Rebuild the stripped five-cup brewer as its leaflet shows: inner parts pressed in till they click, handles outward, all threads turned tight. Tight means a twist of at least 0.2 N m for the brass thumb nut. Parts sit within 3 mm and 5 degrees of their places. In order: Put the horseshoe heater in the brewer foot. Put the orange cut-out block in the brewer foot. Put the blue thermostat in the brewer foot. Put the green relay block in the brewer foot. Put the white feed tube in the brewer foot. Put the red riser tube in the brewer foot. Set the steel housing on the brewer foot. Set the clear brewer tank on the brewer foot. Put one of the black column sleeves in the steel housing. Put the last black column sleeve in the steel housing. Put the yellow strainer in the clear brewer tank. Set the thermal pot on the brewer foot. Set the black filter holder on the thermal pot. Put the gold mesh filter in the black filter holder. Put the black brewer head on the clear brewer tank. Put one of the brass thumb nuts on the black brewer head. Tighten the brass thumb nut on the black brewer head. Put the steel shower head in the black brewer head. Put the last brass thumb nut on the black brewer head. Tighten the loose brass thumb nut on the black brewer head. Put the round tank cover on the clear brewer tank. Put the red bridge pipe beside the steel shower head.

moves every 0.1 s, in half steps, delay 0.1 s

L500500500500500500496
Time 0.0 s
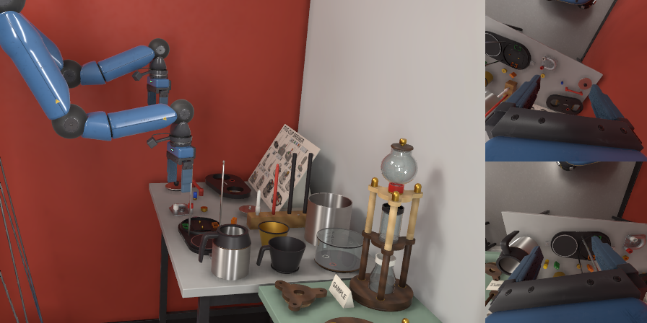C516 R462645668500600500450500587094e387592640 L432608761500600500450500587094e359573738

R500494497501500498500 L500500500501500498500
R502486494502502494500 L500498500502500494500
R506472487507506488500 L502498501503500487500
R506458479511508480500 L504498501505500481500
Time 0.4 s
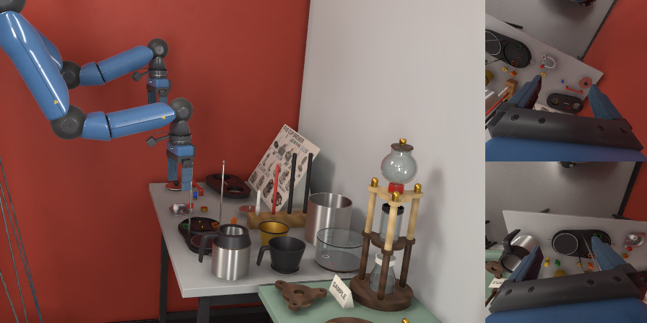C516 R462643667503600501451500587094e386592639 L432608761503600501450501587090e358574738

R510444472513510474500 L504498501508500478500
R513434467514512473500 L504498501509500476500
R515428466514514470500 L503498500506500479500
R515428466513514467500 L503500500504500485500
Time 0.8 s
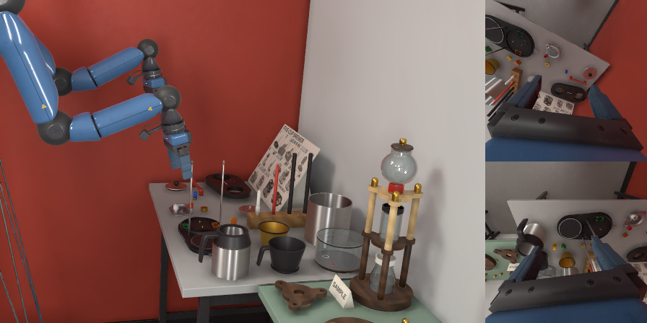C516 R465632661520598509458500591094e379596634 L433608761518598506450504587090e352580736

R516428464513514467500
R516428464513514467500 L502500501501500498500
R516428464512514466500
R514426463509514466500
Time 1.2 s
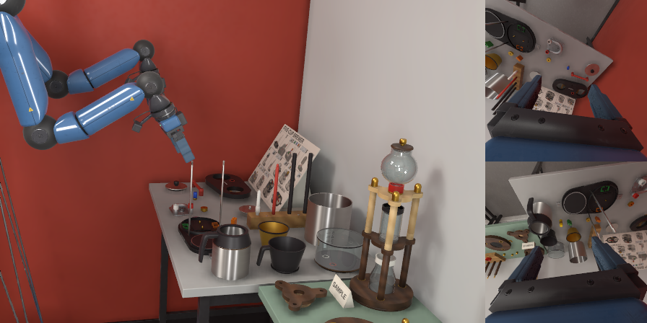C516 R468614653548586516469500595094e371598630 L433608761524597508451505587090e349583735

R514424460509514466500
R516424461509512466500
R513424462508514465500
R513424462506514464500
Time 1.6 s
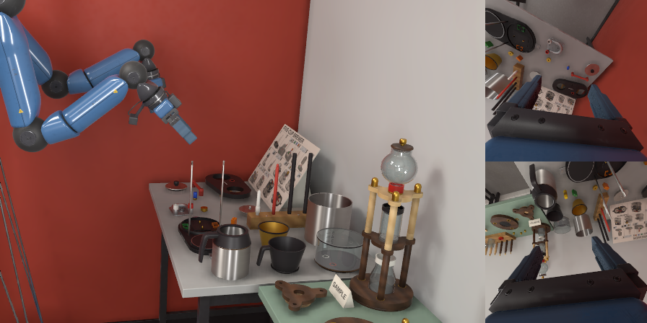C516 R472597644570570515479500598094e365600628 L433608761524597508451505587090e349583735

R513424462506514464500
R514422460506514464500
R513422459505514465500
R510422459503514464500
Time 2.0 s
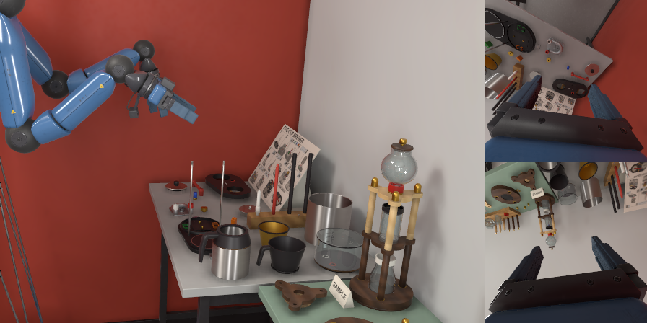C516 R474582636586551510488500599094e360600626 L433608761524597508451505587090e349583735

R510428462502512466500
R509436466501510470500
R506452474500508477500
R503468484501506486500
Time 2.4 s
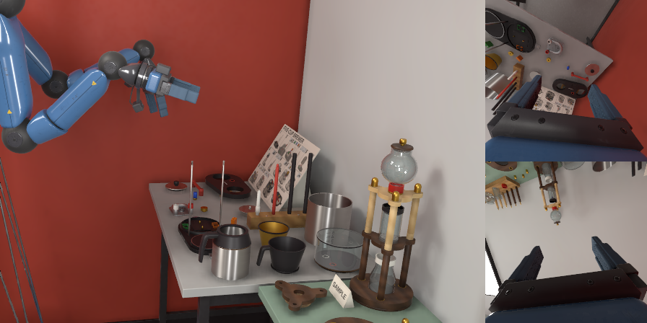C516 R476565627597526502498500600094e358601626 L433608761524597508451505587090e349583735

R502482491501504493500
R501492496
hold
hold
hold
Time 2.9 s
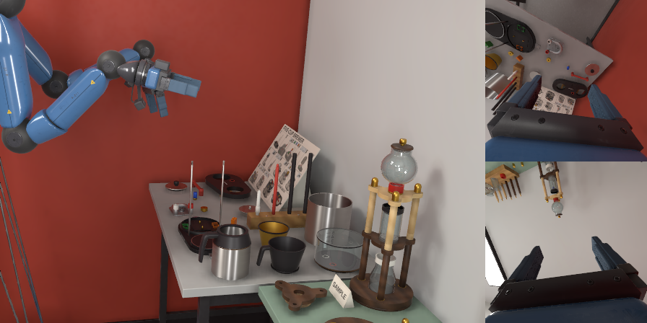C516 R477561625598521500500500600094e358601626 L433608761524597508451505587090e349583735

B502498497
B506496493
B510493489
R506504499500500500500 L506500499500500500500 B513490485
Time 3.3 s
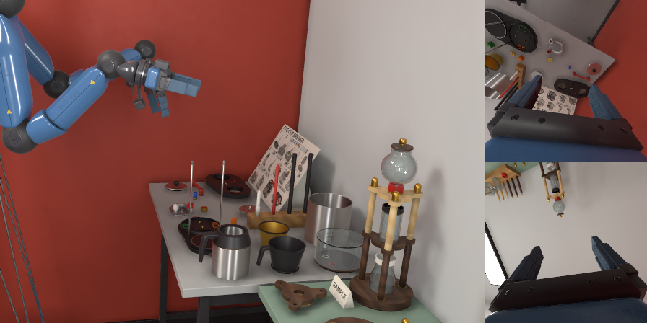C516 R477561623598521499501500600094e359601625 L436608759525597507452506588090e351583735

L506502499 B516487481
B520485477
R503500497 B523482474
B525480470
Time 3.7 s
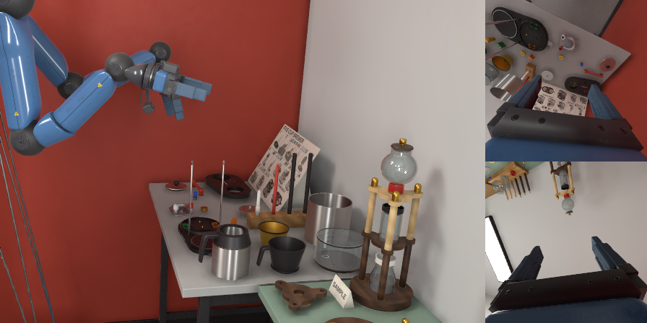C516 R485562611598521492508500600094e365601621 L452608750525597506458506590090e363583731

B527478467
B529477465
B531475463
B533474461
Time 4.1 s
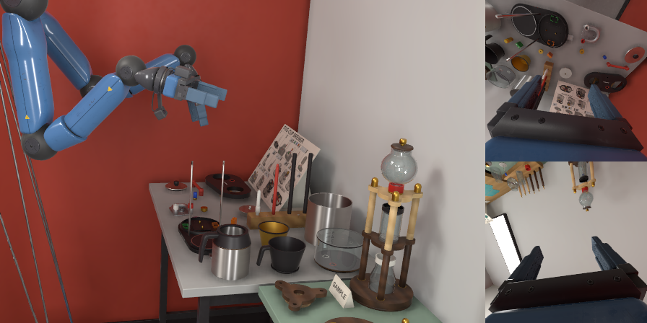C516 R494561590596521482518500598094e376601613 L476608731526597503467506594090e385583722

B534473459
B534472458
B535472458
B535472459
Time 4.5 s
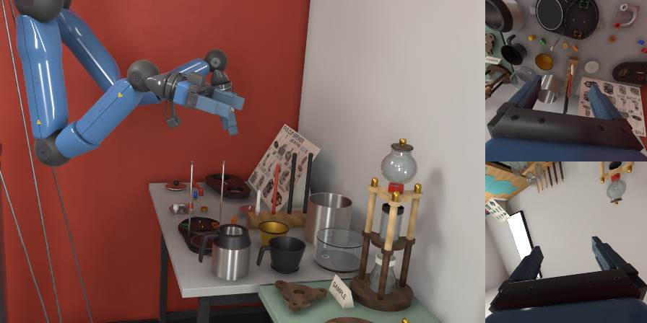C516 R503562563593521470530500595094e388601601 L503608706526597500479506598090e411583708

B534473459
B533473459
B533474460
B532475463
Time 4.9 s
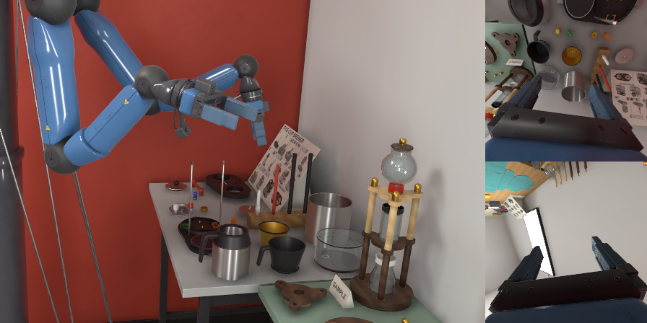C516 R507562539589521460541500591094e399601587 L523608680525597497490506599090e435583691

B529477465
B527478467
B525480470
B522483474
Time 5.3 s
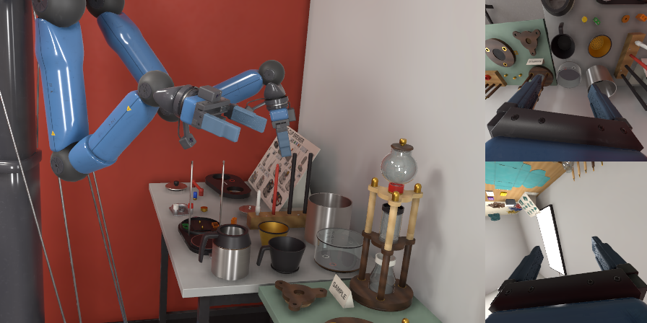C516 R509562512584521450551500586094e407601575 L542608650525597494502505600090e454583674

B519486478
B516488481
B513490485
B509493489
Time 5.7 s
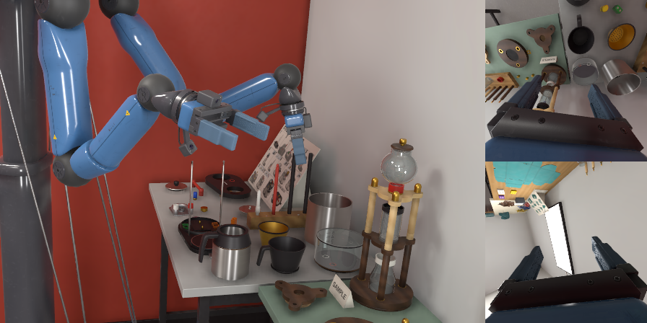C516 R509562497580521444557500582094e411601566 L551608633524597492509505599090e465583662

B505496494
hold
hold
hold
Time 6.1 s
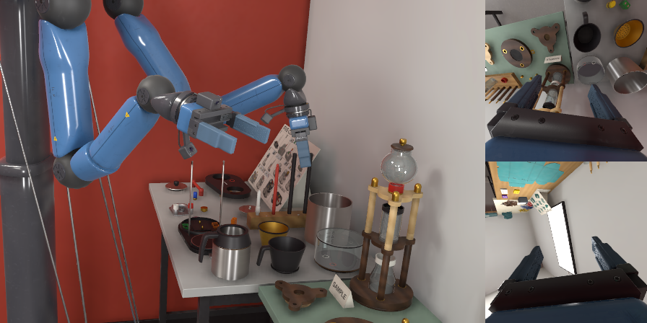C516 R509562493579521443558500581094e412601563 L552608629524597492511505599090e468583658

hold
hold
hold
hold
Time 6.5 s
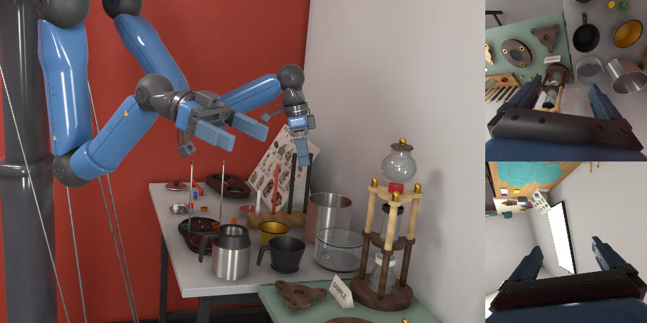C516 R508561494579521443558500581094e412601563 L552608630524597492511506599090e468583658

hold
hold
L497500503
L494504511500496500500
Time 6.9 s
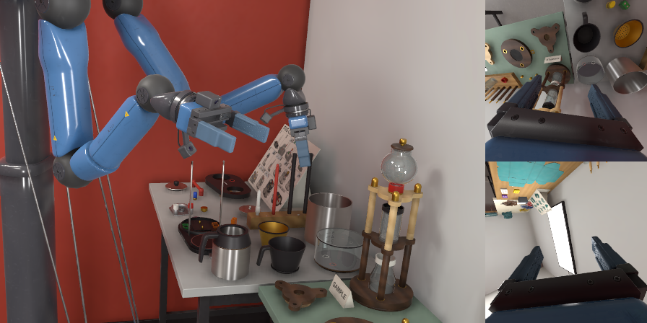C516 R508561494579521443558500581094e412601563 L552608629524597492511506599090e468583658

L487508523500490503500
L475516541501484506500
L465524559501478506500
L456530575501470506500
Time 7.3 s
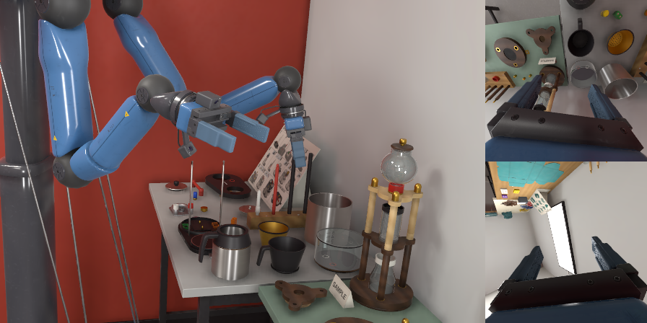C516 R509562494579521443558500581094e412601563 L548611636523597494501506600090e466585660

L450534585501466508500
L447536588500466510500
L447536588500466510500
L448536587500464510500
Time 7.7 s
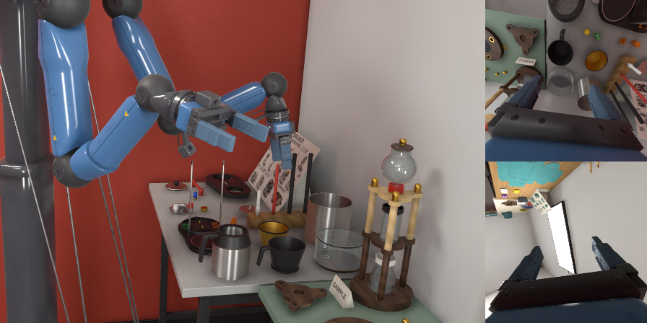C516 R508561494580521443558500581094e412601563 L539617652518598499479505598090e456591667

L448536584498464509500
L447534586498466509500
L447534586498466509500
L448536587497464507500
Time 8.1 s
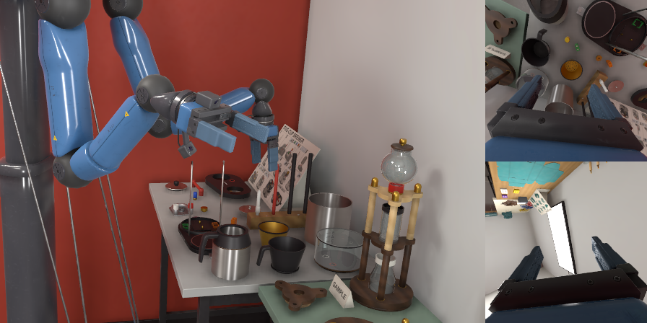C516 R508562494580521443558500581094e412601563 L527625672511599501453504588090e446596674

L448536587497464507500
L447534586495466509500
L448534584495466509500
L449536582495466506500
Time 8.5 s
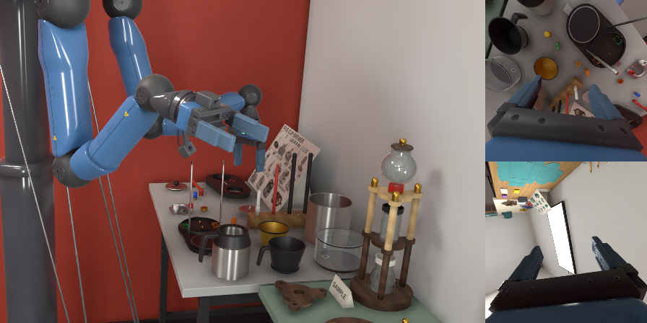C516 R508561494580521443558500581094e412601563 L514634693504600499429504570090e437598679

L448536584495466506500
L448536584495464506500
L448536581493464505500
L446540577493466505500
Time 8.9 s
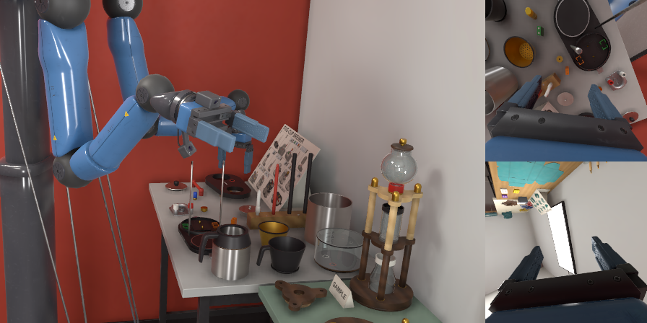C516 R508561494580521443558500581094e412601563 L503643712500600495412503548090e432599682

L444546570493466505500
L440554559493466505500
L436560548492466504500
L434564544493466502500
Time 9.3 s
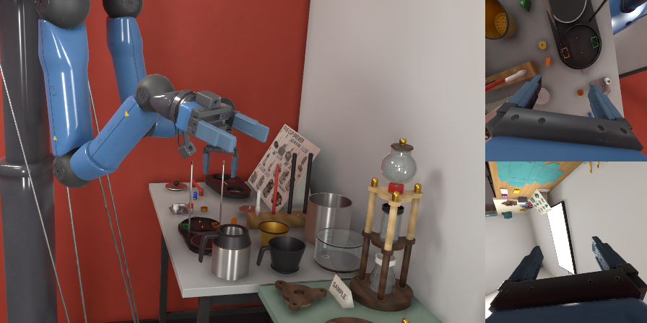C516 R508561494580521443558500581094e412601563 L490654726499599488403502523090e428600684

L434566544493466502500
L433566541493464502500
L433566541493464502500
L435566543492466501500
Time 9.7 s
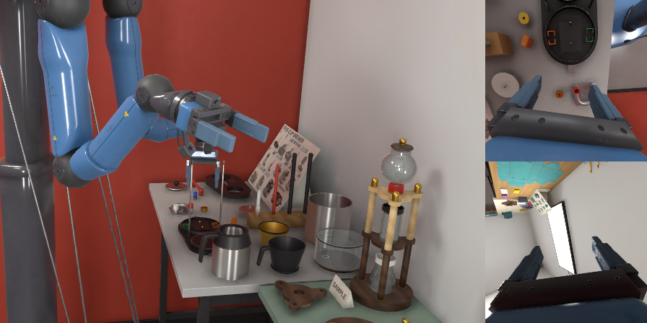C516 R508561494580521443558500581094e412601563 L475668736502598482400501496090e424600685

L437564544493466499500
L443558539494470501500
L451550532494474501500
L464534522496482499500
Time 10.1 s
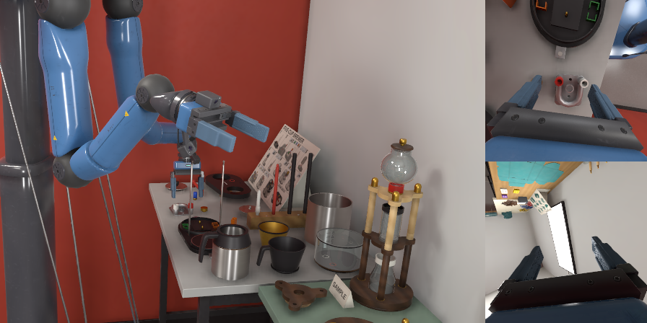C516 R508561494580521443558500581094e412601563 L463681744506597477403500474090e424600690

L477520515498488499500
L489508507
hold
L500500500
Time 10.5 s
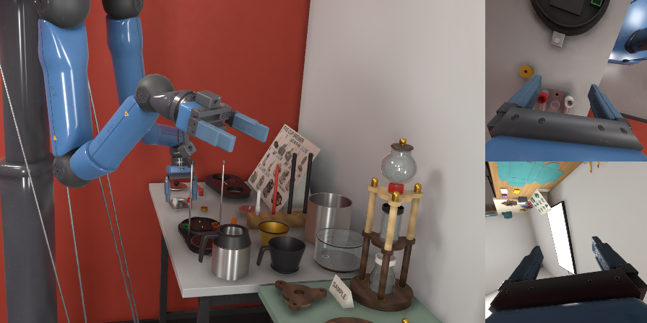C516 R508561494580521443558500581094e412601563 L458686747510597476407500464090e424599693

hold
hold
L506492499503502503500
L510482498506506502500
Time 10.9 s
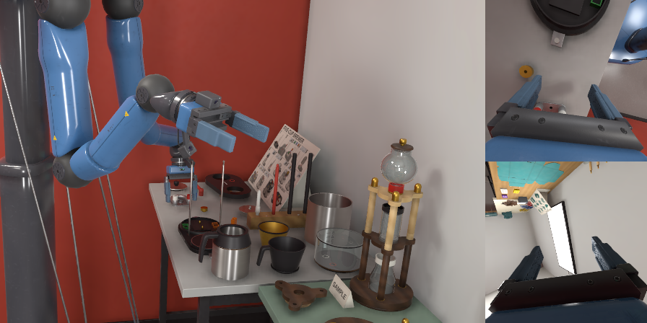C516 R508561494579521443558500581094e412601563 L458686747509597476406500465090e424599693

L517468495512512504500
L523456493516516505500
L529444493522520505500
L535438492523524506500
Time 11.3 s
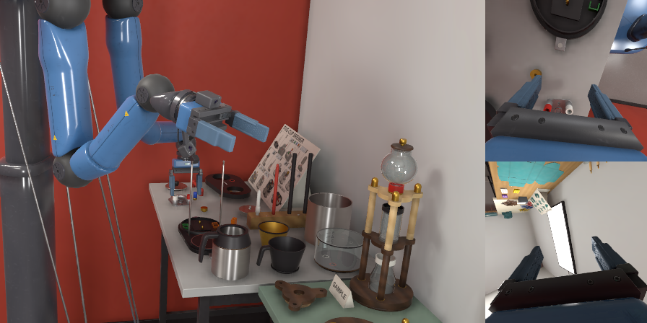C516 R508561494579521443558500581094e412601563 L462678746504599486403500474090e423600688

L537434492525526504500
L538434494526524503500
L536434493526524503500
L539432493526524503500
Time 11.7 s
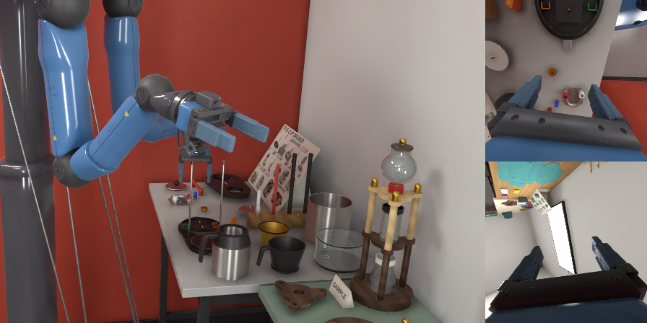C516 R508561494579521443558500581094e412601563 L470663745500600506400500493090e420601680

L539432493526524500500
L539434493525524497500
L540432491525524497500
L542432493525526497500
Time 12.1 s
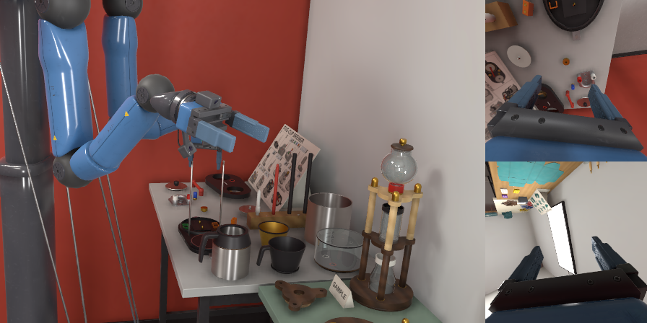C516 R508561494579521443558500581094e412601563 L479648743503597525401500512090e418601677

L542432493525526494500
L542432493526524493500
L542430493525524492500
L543430491525524492500
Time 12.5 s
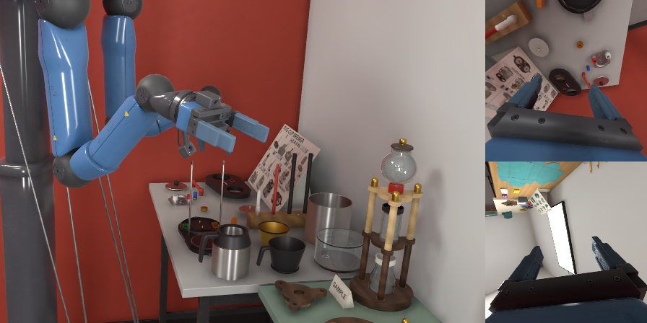C516 R508561494579521443558500581094e412601563 L488633741513590543405500530090e416601675

L543430491523524490500
L544430489524524489500
L544430489523524488500
L544430489523524488500
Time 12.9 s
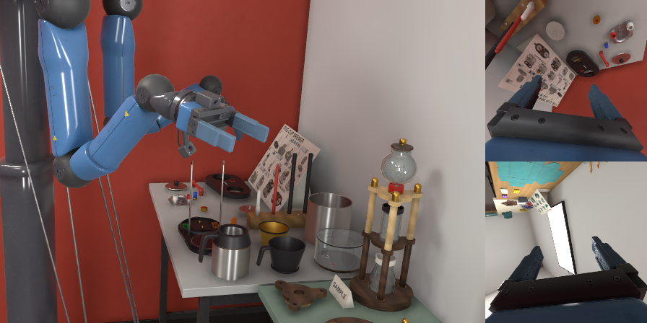C516 R508561494579521443558500581094e412601563 L498617739529579554412500547090e415601675

L544428489523526485500
L546428488521526483500
L546428488521524483500
L545428485519524482500
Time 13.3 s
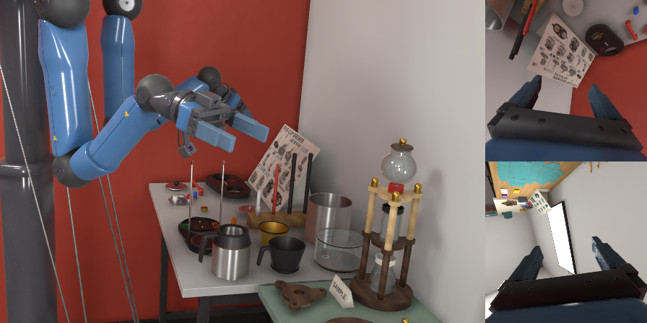C516 R508561494579521443558500581094e412601563 L508601736548565559423500563090e415601675

L545428485519524482500
L545426485519524479500
L545426485518526478500
L542426485516526480500
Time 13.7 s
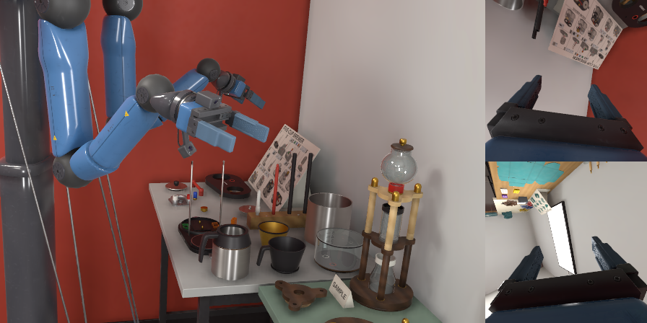C516 R508561494579521443558500581094e412601563 L518585733567548556436500576090e416601675

L544426484515524478500
L544428484515524478500
L538434484513522480500
L531444487509518482500
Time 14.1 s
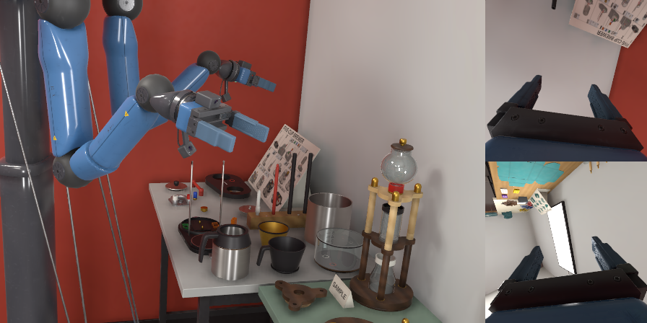C516 R508561494579521443558500581094e412601563 L527571730581533548449500586090e421601677

L523460490506514487500
L513476493505508491500
L505488497
hold
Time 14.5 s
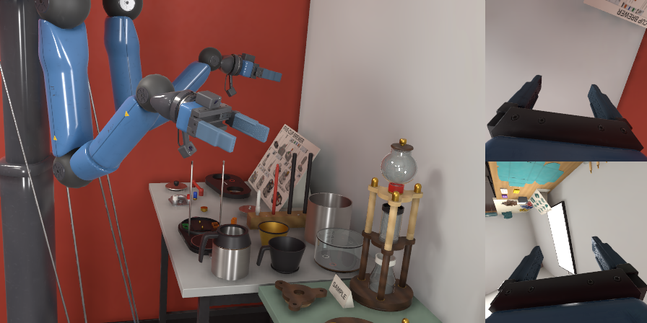C516 R508561494579521443558500581094e412601563 L532562727589521541458499591090e424601679

hold
hold
B500502500
B500506500
B499513500
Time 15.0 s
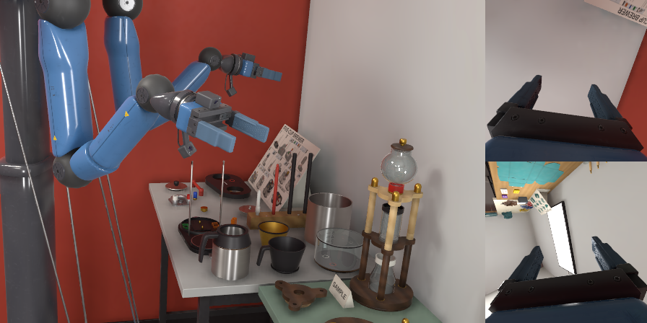C516 R508562494579521443558500581094e412601564 L532562727589521541458499591090e424601679

B498521500
B498529500
B498535501
B497540501
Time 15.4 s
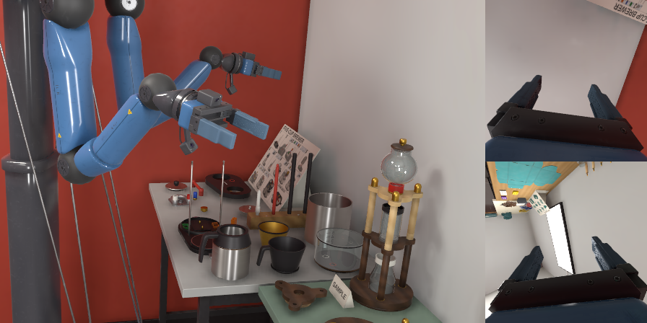C516 R509562501580521443558500581094e412601572 L532561735589521541458499591090e424601687

B497544500
B497547500
B497550501
B496553501
